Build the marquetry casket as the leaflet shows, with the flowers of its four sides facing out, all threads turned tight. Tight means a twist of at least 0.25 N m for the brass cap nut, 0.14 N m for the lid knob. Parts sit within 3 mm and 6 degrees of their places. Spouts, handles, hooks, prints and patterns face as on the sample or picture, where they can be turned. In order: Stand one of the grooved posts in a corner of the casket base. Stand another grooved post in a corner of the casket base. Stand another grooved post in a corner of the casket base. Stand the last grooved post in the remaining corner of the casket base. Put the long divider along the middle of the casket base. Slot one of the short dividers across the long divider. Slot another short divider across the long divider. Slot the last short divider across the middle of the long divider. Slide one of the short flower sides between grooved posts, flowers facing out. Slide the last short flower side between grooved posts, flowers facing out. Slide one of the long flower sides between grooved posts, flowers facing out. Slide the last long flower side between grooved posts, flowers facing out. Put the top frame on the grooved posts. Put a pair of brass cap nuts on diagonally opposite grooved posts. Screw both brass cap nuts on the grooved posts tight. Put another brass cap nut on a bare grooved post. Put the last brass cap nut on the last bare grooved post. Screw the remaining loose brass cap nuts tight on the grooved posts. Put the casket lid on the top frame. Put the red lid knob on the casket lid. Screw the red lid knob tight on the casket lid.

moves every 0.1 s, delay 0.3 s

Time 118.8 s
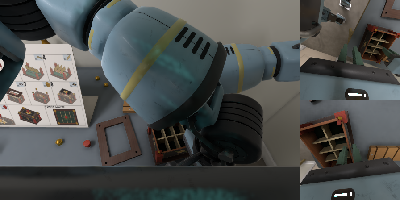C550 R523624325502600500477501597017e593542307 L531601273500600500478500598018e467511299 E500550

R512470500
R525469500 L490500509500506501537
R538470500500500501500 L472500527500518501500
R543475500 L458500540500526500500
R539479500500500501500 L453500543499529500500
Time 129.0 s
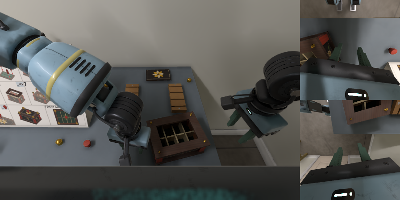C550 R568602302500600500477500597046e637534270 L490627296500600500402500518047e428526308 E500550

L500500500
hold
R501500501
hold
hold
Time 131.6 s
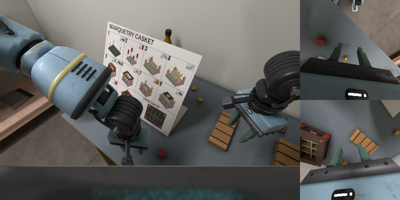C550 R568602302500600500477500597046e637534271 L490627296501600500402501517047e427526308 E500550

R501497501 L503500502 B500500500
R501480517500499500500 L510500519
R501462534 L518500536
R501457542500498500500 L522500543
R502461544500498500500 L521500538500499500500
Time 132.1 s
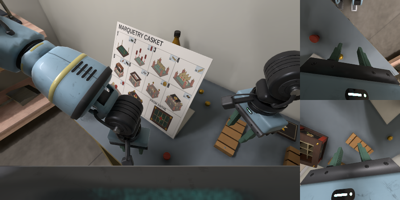C550 R568600303500600500477500597046e637533271 L490627297500600500402500517047e429527309 E500550

R503470548500498500500e482484518 L513500522
R503481553500498500500e479488522
R502491558501498500500e476494526
R502500560501498499500e473500529 L499501500
R503507558501498499500e472504528
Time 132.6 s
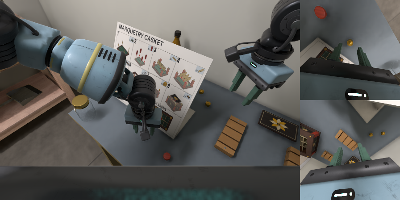C550 R569581327500600500474500596046e628525280 L500627314500600500401500516047e434530310 E500550

R503516552501498500500e472509527
R503531543e477516523
R503543535501498500500e480521520
R502553528
R501557525501498500500
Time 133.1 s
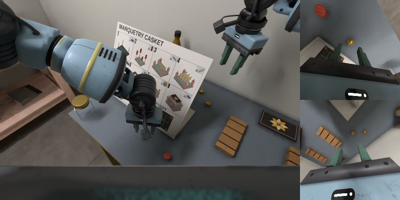C550 R571583357500600500470500595046e614528294 L500627314500600500401500516047e434530310 E500550

R501561523
R501560522501498499500
R502552519501498499500
R501541515
R501524509
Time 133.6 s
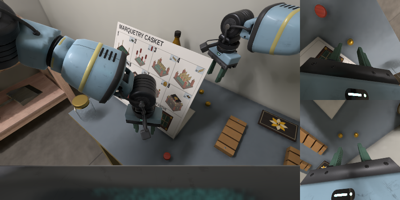C550 R571612371499600500467500594046e603545303 L500627314500600500401500516047e434531310 E500550

hold
hold
R500501499
hold
hold
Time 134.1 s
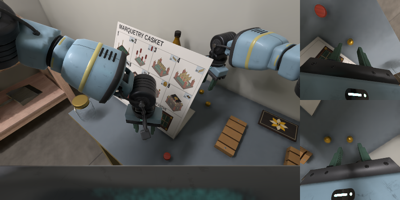C550 R572626377500600500466500594046e597552306 L500627314500600500401500516047e434530310 E500550

R495508499500499500500 L499510498
R491517499 L499520496
R492524499 L500525497500501501500
R496523500 L500523500e508512503
R499518499 L500516500500500500500e505507502
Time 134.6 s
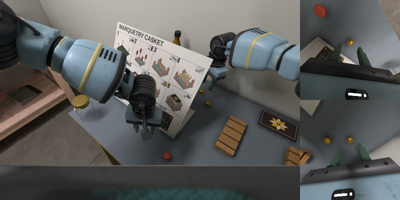C550 R570628376500600500465500594046e595554306 L499630314500600500401500516047e435533311 E500550

R500511499 L500508500
L500503500
R499502500
hold
R500502500499500500460 L500503500500500500460
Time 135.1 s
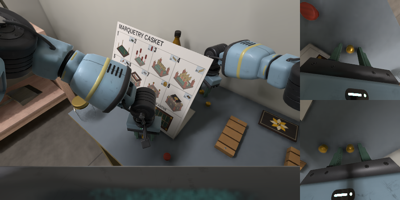C550 R569637376500600500465500594046e594558306 L499638313500600500401500517047e437537311 E500550

R500502500500500500460 L500503500500500501460
R500502500500500500462 L499503500500500501460
L497503501500500501468
hold
hold
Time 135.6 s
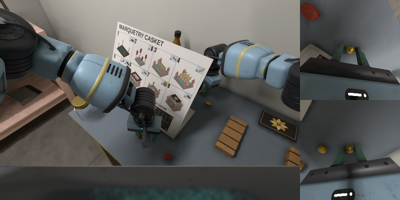C550 R569637376500600500465500594022e593558306 L500638313501600500401501517025e437537311 E500550

hold
hold
R500493501 L497493501
R500483501 L496483501500499501500
R500472501 L497473502501496500500
R500471499 L496471503500492500500
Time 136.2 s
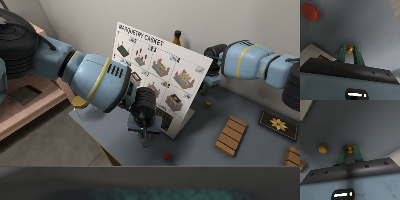C550 R569637376500600500465500594021e594558307 L500638313500600499401501517022e436537311 E500550

R500482499 L490476507500481500500
L483482512500471500500
L478486515500465500500e481487494
L477487516500463500500e482487493
L478487515500463500500e482488493
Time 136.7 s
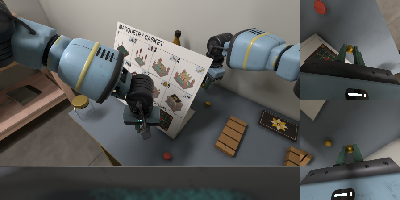C550 R569626376500600500465500594021e596552306 L496625315500600500400500496022e429528309 E500550

L478488515500463500500
L478488516500463500500
L478487516500463500500
L478487515500463500500
L478487515501463500500
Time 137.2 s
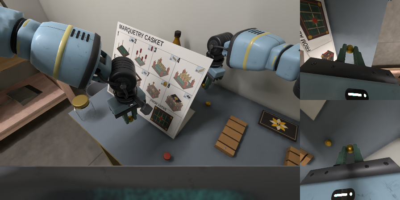C550 R569626376500600500465500594021e596552306 L484618324500600500425500433022e420522305 E500550

L479487515501463500500
L479488516500464500500e490489492
L479489515500466500500
L482490513500470500500
L490494507500482500500
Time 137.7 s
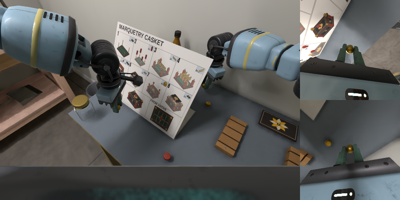C550 R569626376500600500465500594021e596552306 L472611332500600500486500401022e412517301 E500550

L497498502500494500500
L500500500
L500500500
hold
B498499495
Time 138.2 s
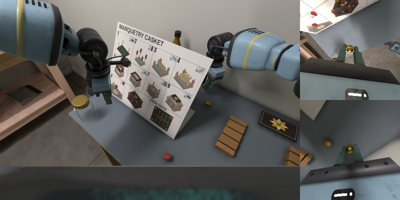C550 R569626376500600500465500594021e596552306 L466608337500600500521500402022e410515299 E500550

B494497486
B490495475
B485492465
B481490455
B478489447
B475488440
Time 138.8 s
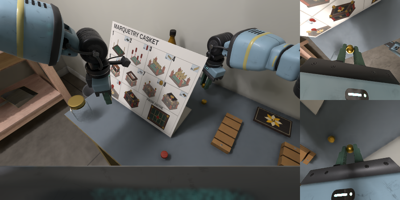C550 R569626376500600500465500594021e598552303 L466608337500600500521500402022e412515299 E500550

B472487434
B470486428
B468486424
B467485421
B466485420
